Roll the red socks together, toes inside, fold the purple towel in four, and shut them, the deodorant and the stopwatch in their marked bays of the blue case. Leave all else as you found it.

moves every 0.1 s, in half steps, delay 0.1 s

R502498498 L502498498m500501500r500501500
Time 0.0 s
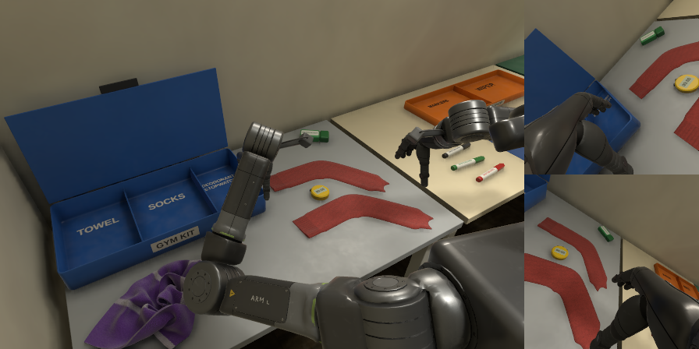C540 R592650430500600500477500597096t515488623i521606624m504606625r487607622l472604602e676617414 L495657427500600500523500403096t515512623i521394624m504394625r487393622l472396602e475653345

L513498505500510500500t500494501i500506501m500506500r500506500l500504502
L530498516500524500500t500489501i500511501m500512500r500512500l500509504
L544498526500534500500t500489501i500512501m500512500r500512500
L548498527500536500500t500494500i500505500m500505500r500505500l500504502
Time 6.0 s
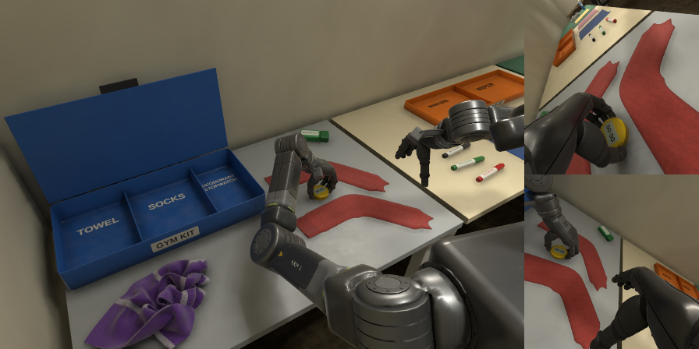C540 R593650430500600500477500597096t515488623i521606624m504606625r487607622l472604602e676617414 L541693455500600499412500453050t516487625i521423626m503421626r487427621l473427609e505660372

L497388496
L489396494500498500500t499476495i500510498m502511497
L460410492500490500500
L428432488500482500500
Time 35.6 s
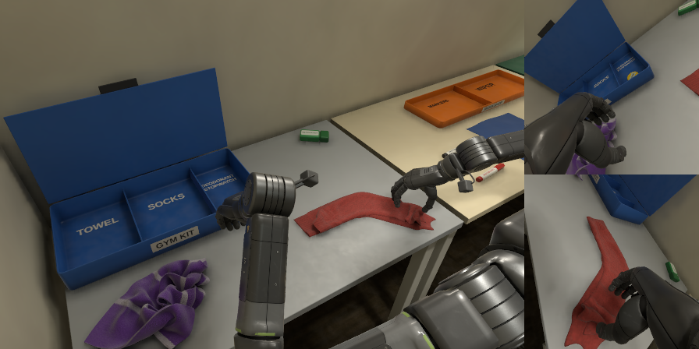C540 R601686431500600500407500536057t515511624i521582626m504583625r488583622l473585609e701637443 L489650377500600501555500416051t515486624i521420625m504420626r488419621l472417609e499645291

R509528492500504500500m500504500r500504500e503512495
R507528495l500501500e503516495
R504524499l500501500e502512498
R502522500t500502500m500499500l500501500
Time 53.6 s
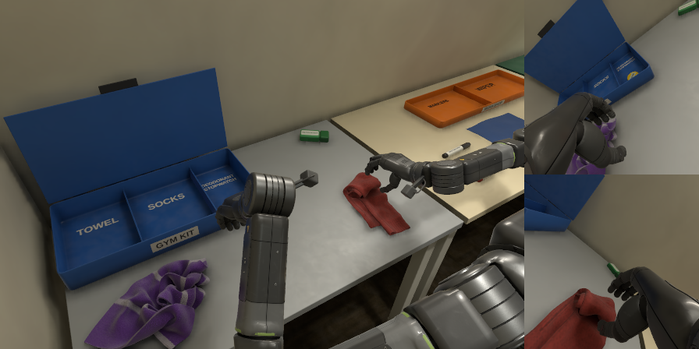C540 R579677450477591534448459575050t514514624i521579625m504579625r487579621l472581609e678647445 L489650377500600501555500416051t515486624i521420625m504420626r488419621l472417609e499645291

R482476530465500478500e470458512
R480480533465500478500
R480484531469500478500
R486486521479500486500
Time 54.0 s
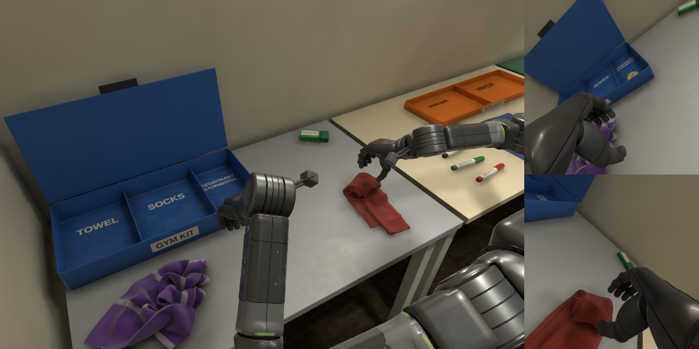C540 R575672456493599511444487582050t514514624i521579625m504579625r487579621l472581609e671638448 L489650377500600500555500416051t515486624i521420625m504420626r488419621l472417609e499645291

hold
hold
hold
hold
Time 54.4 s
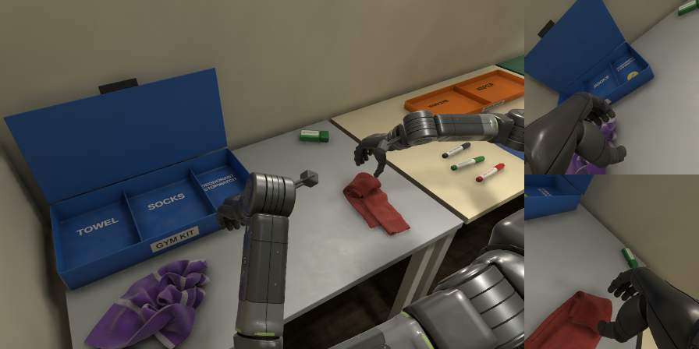C540 R574671458497600504444495582050t514514624i521579625m504579625r487579621l472581609e668635449 L489650377500600501555500416051t515486624i521420625m504420626r488419621l472417609e499645291

R542492508500498500500t501496500i500505500m500505500r500505500l500505500 L531504533498498498500e489498537
R583484516498496498500t501495500r500506500 L560510563495498497500e484512585
R611480523498496498500t500496500 L580508586493498497500e482512616
R611480523498494498500 L585508587493498495500e488502615
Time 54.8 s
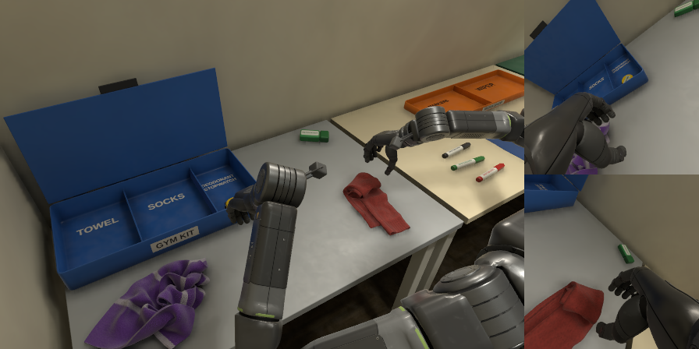C540 R585670460498600504442496582058t515510624i521583625m504583625r487584621l472586609e676635449 L497652386502600498556497417051t515486624i521420625m504420626r488419621l472417609e497646299

R610478521498494498500 L580510586493498495500e491486606
R608476519498496498500 L580512584495498495500e496476603
R610478519498496498500 L580512582495498495500e502470602
R608478521498494498500 L580512584495498495500e508466600
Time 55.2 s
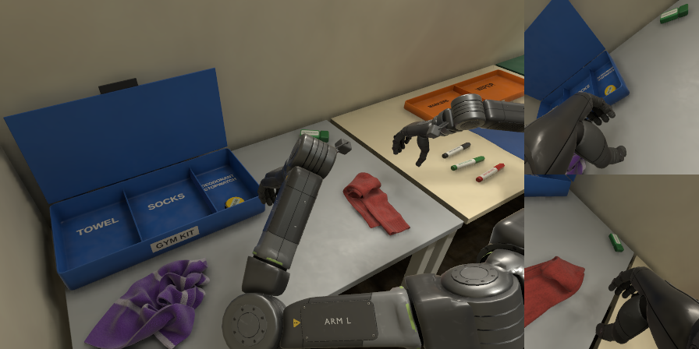C540 R607666464499600503439497580060t515509624i521584625m504584625r487585621l472586609e698632445 L513654403505600493557491418051t515486624i521420625m504420626r488419621l472417609e495644322

R610478521498494498500 L580512586493498495500e517466603
R608480521498496498500 L580514586493498495500e524468601
R608478519498496498500 L578512584495498495500e535478601
R604480518498496498500 L578514582495498495500e542482598
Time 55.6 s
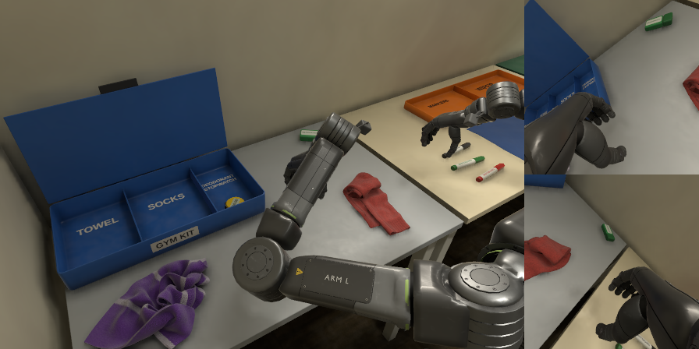C540 R629662469499600501437499577060t515509624i521584625m504584625r487585621l472586609e719627435 L529657421509599488558485420051t515486624i521420625m504420626r488419621l472417609e498637343

R570484512 L578514582495498495500e548478594
L576512583495498495500e557480591
L576512583495496495500e567490589
L576512583495496495500e575494587
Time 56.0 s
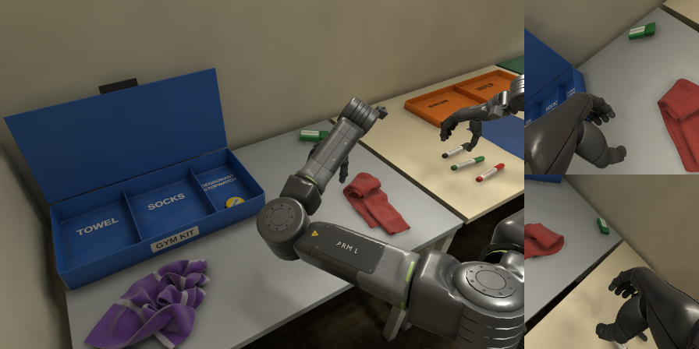C540 R641659471500600500435500576060t515509624i521584625m504584625r487585621l472586609e730624426 L546660438512598483559479422051t515486624i521420625m504420626r488419621l472417609e508633363

L577514580495498495500e579490580
L578512582495498495500e582474573
L575512581495498495500e587468568
L571520578495498497500
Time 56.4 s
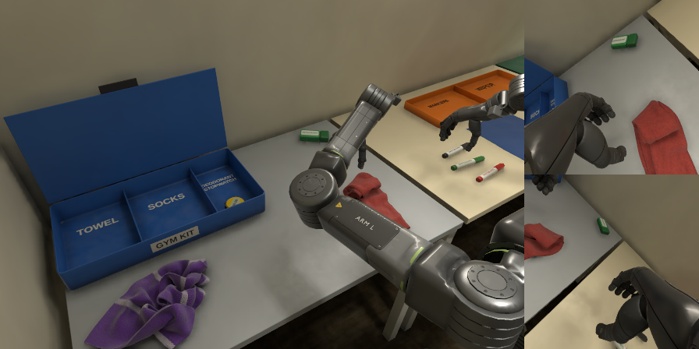C540 R641660471500600500436500576060t515509624i521584625m504584625r487585621l472586609e730624426 L562663456516596479559473424051t515486624i521420625m504420626r488419621l472417609e524629380

L552544555497498496500
L528566527
L505556507
L498524500
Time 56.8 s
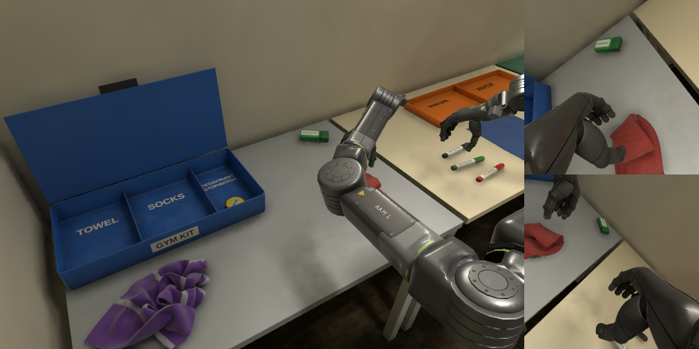C540 R641660471500600500436500576060t515509624i521584625m504584625r487585621l472586609e730624426 L571673466518595476559470425051t515486624i521420625m504420626r488419621l472417609e539630389

hold
hold
hold
hold
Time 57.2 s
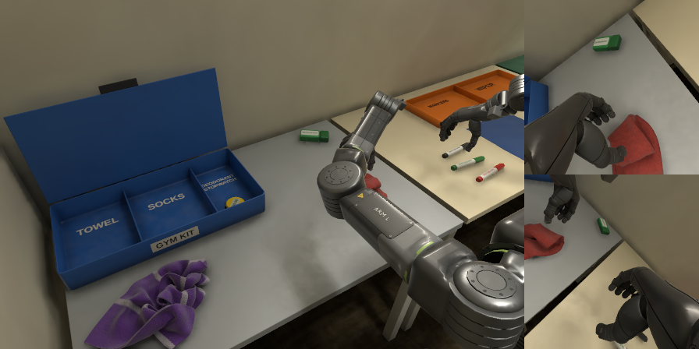C540 R641660471500600500435500576060t515509624i521584625m504584625r487585621l472586609e730624426 L571675466518596477559471425051t515486624i521420625m504420626r488419621l472417609e539632389

hold
R497498496 L497496495
R497498495
hold
hold
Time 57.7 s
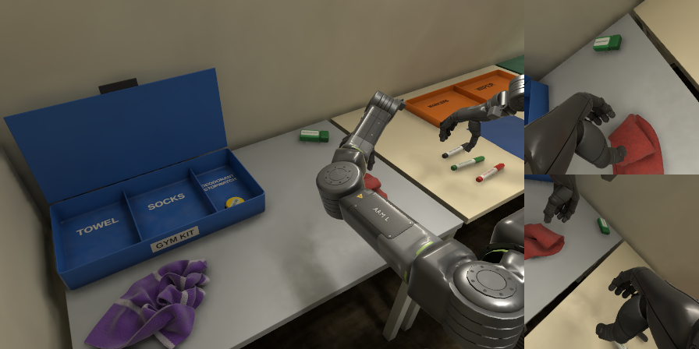C540 R640660471500600500435500576060t515509624i521584625m504584625r487585621l472586609e730624426 L571675466518596477559471425051t515486624i521420625m504420626r488419621l472417609e539632388

hold
L498528498500496500500
L496554499500492500500
L496566499500492500500
L496554501502494500500
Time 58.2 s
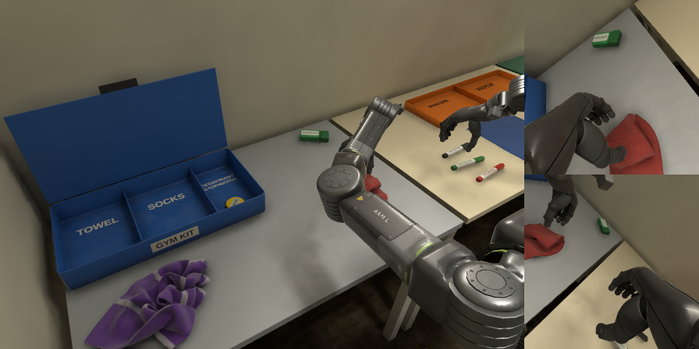C540 R641660471500600500435500576060t515509624i521584625m504584625r487585621l472586609e730624426 L571680466519596477561470427051t515486624i521420625m504420626r488419621l472417609e539635388

L498548498e504518497
L499540496t500496500i500503500m500503500r500503500l500504500
L501522496498500498500t500494500i500505500m500506500r500505500l500506500
L503510493495500497500t500494500i500505500l500506500
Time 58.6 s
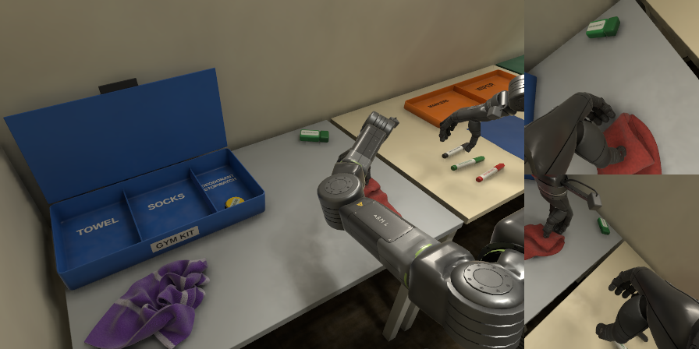C540 R640660471500600500435500576060t515509624i521584625m504584625r487585621l472586609e730624426 L570691466520596478563471428050t515486624i521420626m504420626r488420621l472418609e540639387

L503500495495500495500i500505500m500506500r500505500l500506500
L503500493493500493500t500496500i500505500m500506500r500505500l500506500
L503500493493500493500t500496500i500505500m500506500l500506500
L503498493492500491500t500496500i500505500m500506500r500504500l500505500
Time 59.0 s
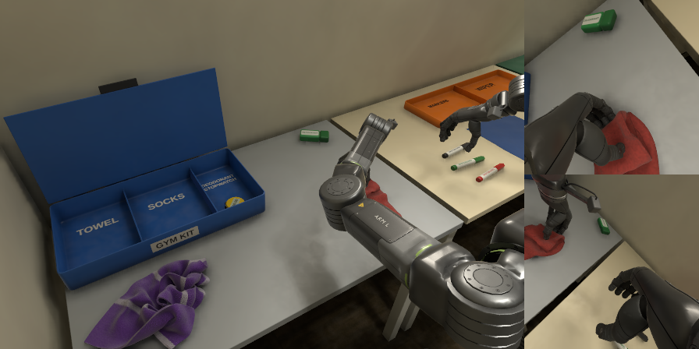C540 R641660471500600500436500576060t515509624i521584625m504584625r487585621l472586609e730624426 L571692465523594474562466430038t515481624i521427625m504428626r488426621l472426609e541640388

L503498493490500492500t500496500i500505500m500506500r500504500l500505500
L503500493490500490500t500496500i500505500m500506500r500504500l500505500e512490508
L503500493492500491500t500495500i500506500m500506500r500504500l500505500
L503500493493500493500t500495500i500506500m500506500r500504500l500505500
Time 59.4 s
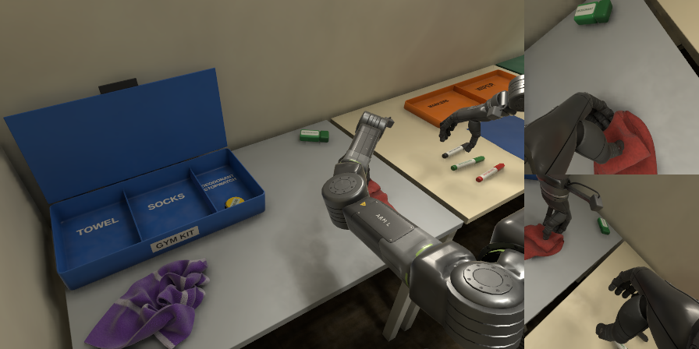C540 R640660471500600500436500576060t515509624i521584625m504584625r487585621l472586609e730624426 L572692464528590468560457432027t515477624i521433626m504436626r488431621l472433609e543639389

L503500493t500495500i500506500m500506500r500504500l500505500
L503500493t500494500i500506500m500506500r500504500l501505500
L503502493t500494500i500506500m500506500r500504500l501505500
L503502493t500493499i500507499m500507499r500504500l500505500
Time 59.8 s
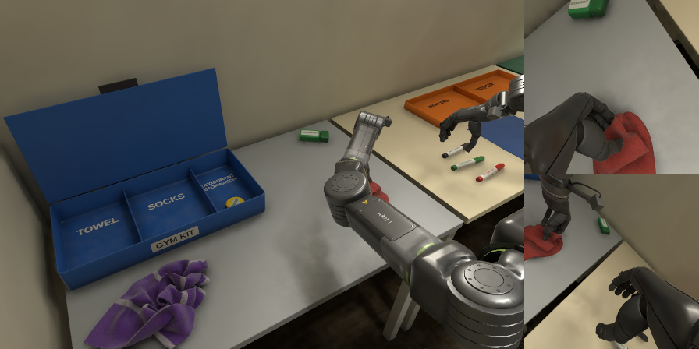C540 R640660471500600500435500576060t515509624i521584625m504584625r487585621l472586609e730624426 L573692464531588465558453434016t515473625i521440626m504443626r488436621l472439609e543639389

L503502493t500492499i500507499m500507498r500504500l500505500
Lt501496499i500507499m500508498r500504500l500505500
Li500507499m500507499r500504500l500505500
L499498496502502502500t501496499i500507499r500504500l500505500
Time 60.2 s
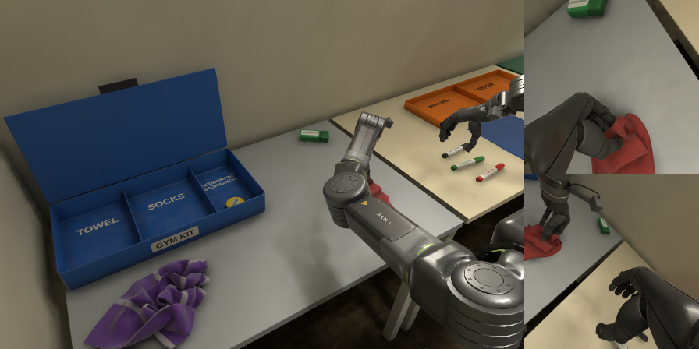C540 R640660471500600500435500576060t515509624i521584625m504584625r487585621l472586609e730624426 L573693463531588465558453434011t514472625i521445626m504447626r488441621l472446609e543639389

L504484489512506510500t501493499i500505499m501503499r500505500
L508466480524508518500t502480495i499508497m501506497r500509500
L509456476531512520500t503468490i498513494m501509495
L509456476531512520500t504462485i498518492m501512494
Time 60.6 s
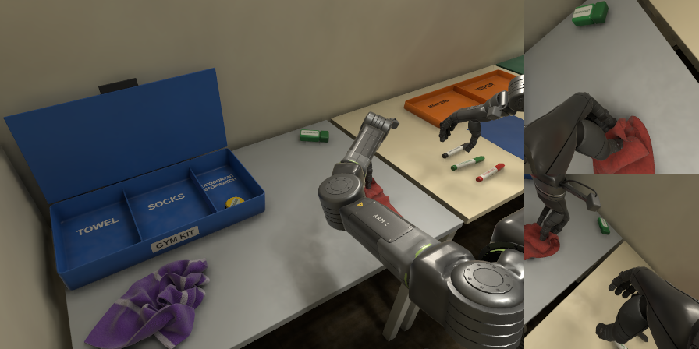C540 R640660471500600500435500576060t515509624i521584625m504584625r487585621l472586609e730624426 L574690462524593471559462428008t514473625i522449626m504450627r488448622l472451609e539639387

L509458476531512522500
L511460475531512522500t505464485i499520491m502513493
L511468473531512520500i500522491e473486487
L511478473531512520500t505464485e475490487
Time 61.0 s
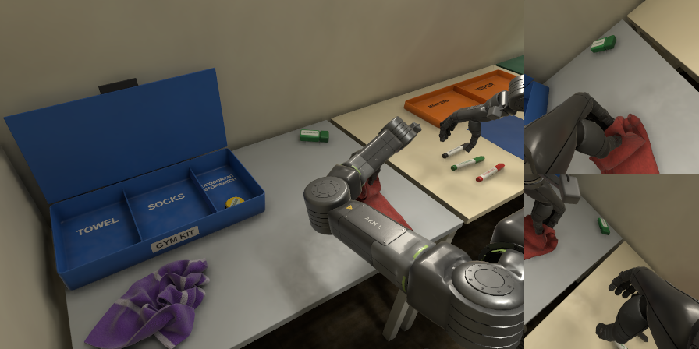C540 R640660471500600500435500576060t515509624i521584625m504584625r487585621l472586609e730624426 L575682458507599491556489418005t514468625i519447626m502449628r487452622l472451609e531637383

L511488471533510520500e479498486
L512494469532510518500
L512504467532510518500
L511512465534510518500
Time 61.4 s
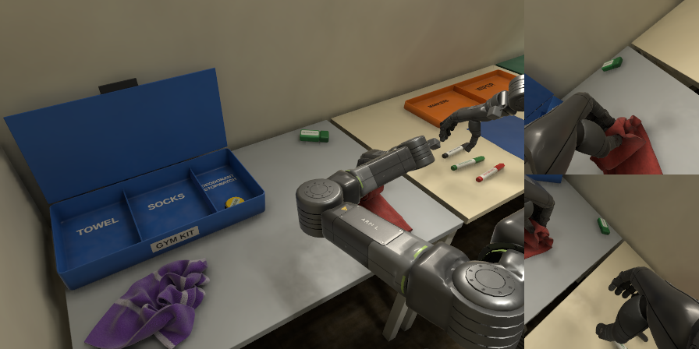C540 R640660471500600500435500576060t515509624i521584625m504584625r487585621l472586609e730624426 L577679453494599514549516414005t514468625i520448626m501449627r487452622l472451609e526636380

L511518465534510518500
L513520465534510516500i498522490
L513520465534510516500m504513493e499522494
L513522463534510518500e503522495
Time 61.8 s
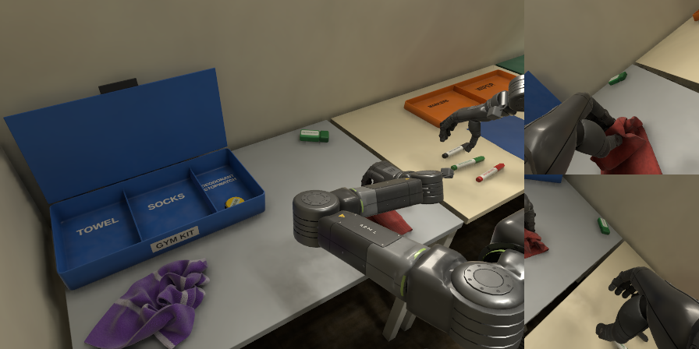C540 R640660471500600500435500576060t515509624i521584625m504584625r487585621l472586609e730624426 L579683447484591538539541418005t515468625i521447626m501449627r488452622l472451609e524641377

L511520465534510518500e507524496
L512520467533508514500t503465485i496522490m504512493e509526496
L508514478522506508500t502473490i497514494m503507495r500497500l499496500e508520498
L502504491509502504500t500489496i498501498m501496497r500493500l499492501
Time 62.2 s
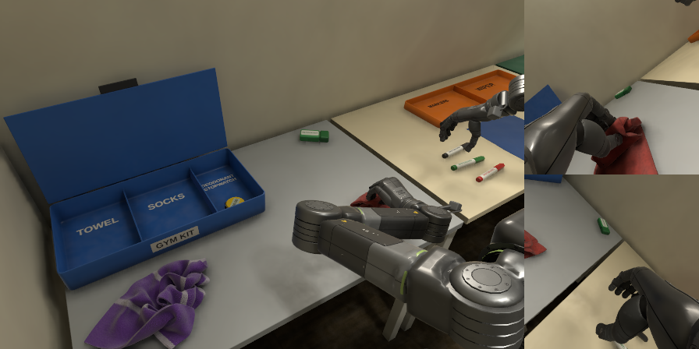C540 R640660471500600500435500576060t515509624i521584625m504584625r487585621l472586609e730624426 L582687441477577560528564428004t516467625i523447627m502449628r488452622l472451609e525646376

Lt499502499i499492499m500488500r500489500l500488500
Lt499504499i499490499m501489499r501491499l501487500
Lt499505500i499493498m501493498r500492499l501492499
Lm500498498r500495500l500495500
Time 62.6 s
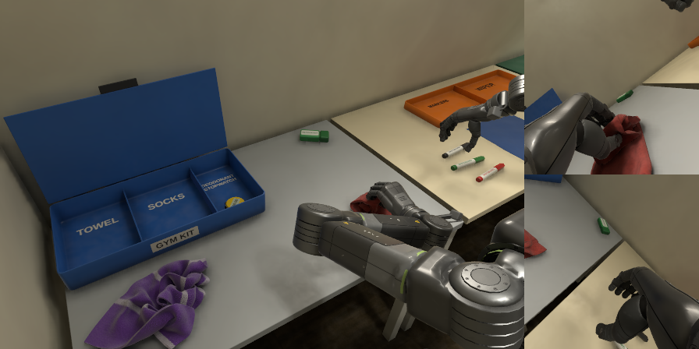C540 R640660471500600500436500576060t515509624i521584625m504584625r487585621l472586609e730624426 L582687440477574563526567431015t515468624i521438626m504438627r488441622l472439609e525647376

Li500501499m500501499
Lt500498500i501499500m500500501r500500501l500501500
Lt501494499i500501500m500501500r500503500l500504500
Lt501489498i500503500m500502499
Lt501490497i500505499
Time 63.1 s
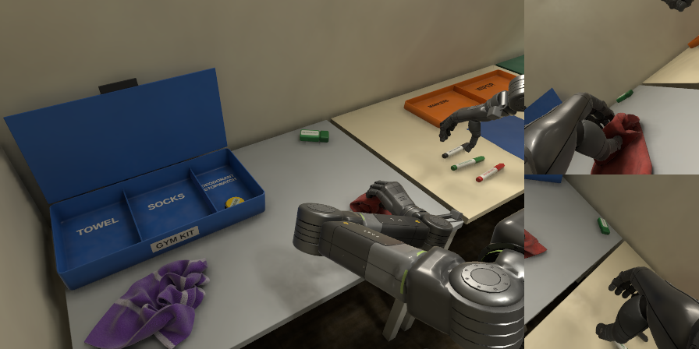C540 R640660471500600500435500576060t515509624i521584625m504584625r487585621l472586609e730624426 L582687440477574563526567430018t515468624i521435625m504436626r488438622l472436609e525647376

L501496494t500493498
L507494476t500500499i500501500m500499500r500498500l500498500
L514492456498500498500t500506501i500498500m500498500r500496500l500495500
L515478454489500496500t500515502i500491501m500492501r500491500l500488500
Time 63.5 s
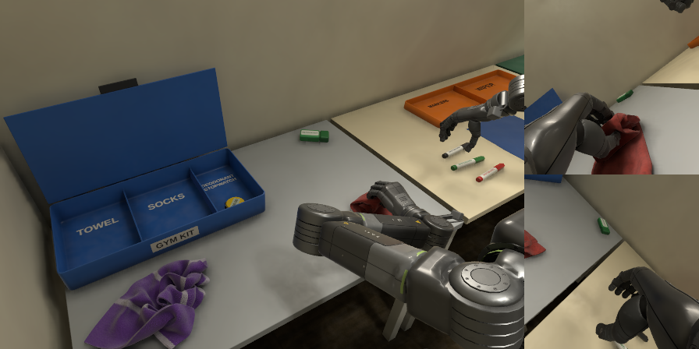C540 R640660471500600500435500576060t515509624i521584625m504584625r487585621l472586609e730624426 L583687439477574563526567430010t515463622i521437625m504437625r488439622l472438609e525648376

L509462465480500492500t500521502i500485501m500486501r500485500l499484500e495480503
L504450487471500489500t500518501i500486500m500487500r500489500l501487500e487464505
L496448503465500487500t500510500i500492500r500490500l501492500e484458501
L491452516463500487500r500495500
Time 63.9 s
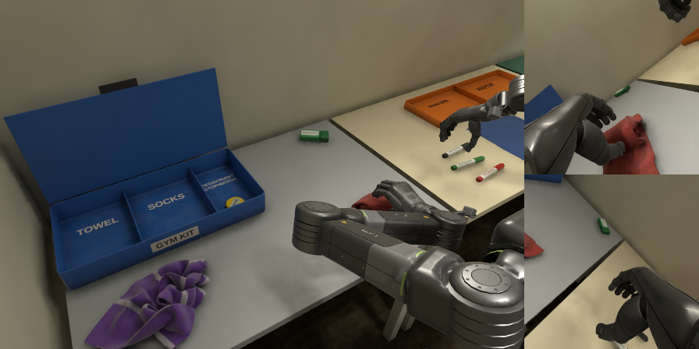C540 R640660471500600500435500576060t515509624i521584625m504584625r487585621l472586609e730624426 L585681432481583553529556423044t515482625i521423626m504424626r488425622l472421610e524645376

L490460522463500487500
L487470529462500485500
L487476535460500486500
L485482538462500485500
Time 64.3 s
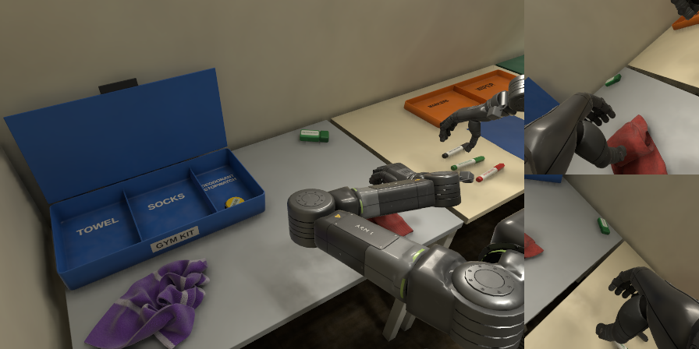C540 R640660471500600500436500576060t515509624i521584625m504584625r487585621l472586609e730624426 L584674436489595529533531411050t515486624i521420626m504421625r488420622l473418610e521638376

L486484533465500487500e504474511
R500496498 L490488520478500490500
hold
hold
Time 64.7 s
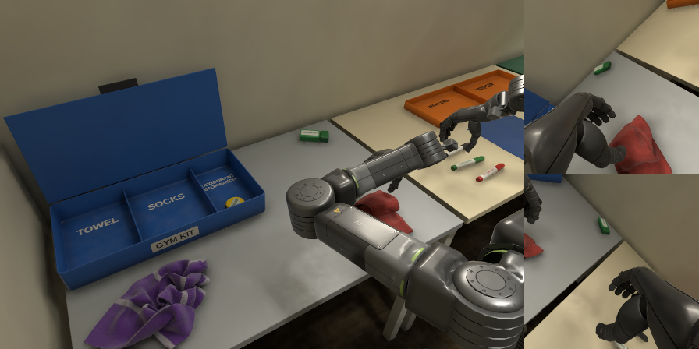C540 R640660471500600500435500576060t515509624i521584625m504584625r487585621l472586609e730624426 L582671442498600505535505407050t515486624i521420626m504421625r488420622l473418610e522633377

hold
hold
L493510504491494496500t500505500i500495500m500495500r500495500l500496500
L486522511480486490500t500506500i500494500m500494500r500494500l501497500
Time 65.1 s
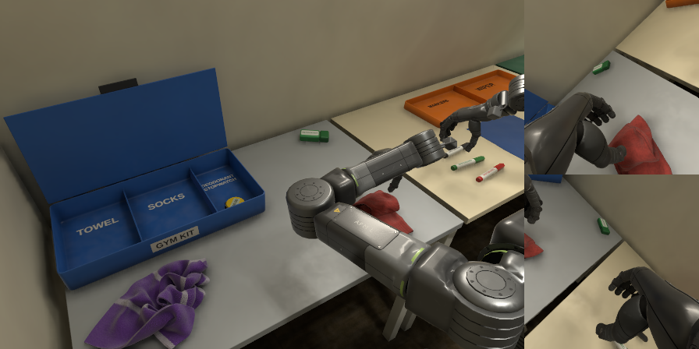C540 R640660471500600500435500576060t515509624i521584625m504584625r487585621l472586609e730624426 L582671442498600505535505406050t515486624i521420626m504421625r488420622l473418610e522633377

L482530514473482487500l500497500
L482532514473482487500l500497500
L480532512475484487500
L482534512477484488500
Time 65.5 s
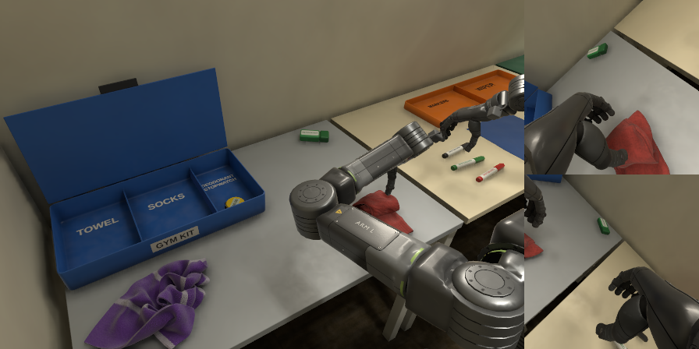C540 R640660471500600500436500576060t515509624i521584625m504584625r487585621l472586609e730624426 L579677444507599488545487412061t515492624i521415626m504415625r488414622l473413610e524636379

L485542507482486489500l500499499
L491548504487492495500l499498499
L494548501495496497500
L500544498t500497500i500502500m500503500r500503500l500499499
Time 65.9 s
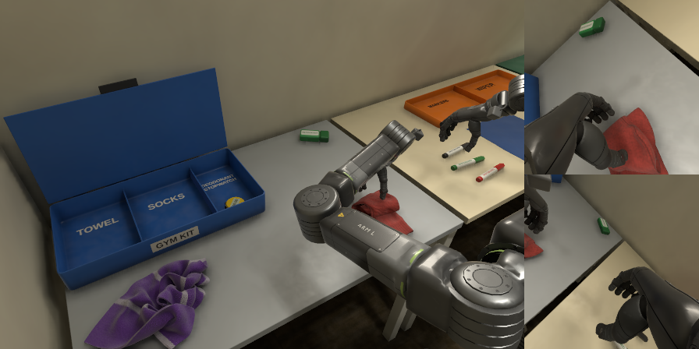C540 R640660471500600500435500576060t515509624i521584625m504584625r487585621l472586609e730624426 L576685446515596476551471419062t515492624i521415626m504415625r488414622l473413610e527640379

L501528496498500498500t500494500i500505500m500505500r500505500l500501499e504508497
L501510494495500497500m500505500r500505500l500500499
L503500493495500497500t500495500i500505500m500505500r500505500l499499499
L503500493495500497500t500496500i500505500m500505500r500505500l499497498
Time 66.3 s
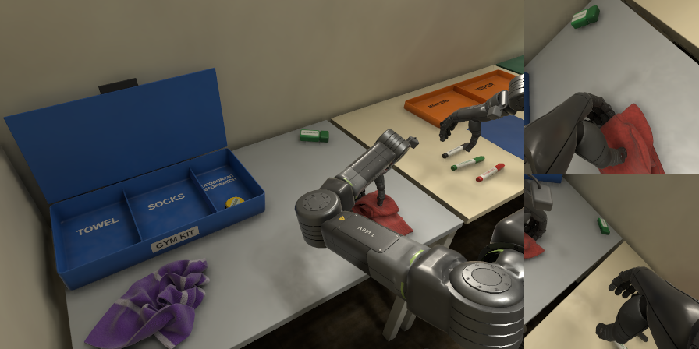C540 R641659471500600500436500576060t515509624i521584625m504584625r487585621l472586609e730624426 L577692445517595474551469420054t515488624i521419626m504419625r488419622l474417611e527642379

L503500493493500495500t500496500i500505500m500505500r500505500l499497498
L503498493491500494500t500496500i500505500m500505500r500505500l499492498
L503498493491500494500t500496500i500505500m500505500r500505500
L503498493491500494500t500496500i500505500m500505500r500505500
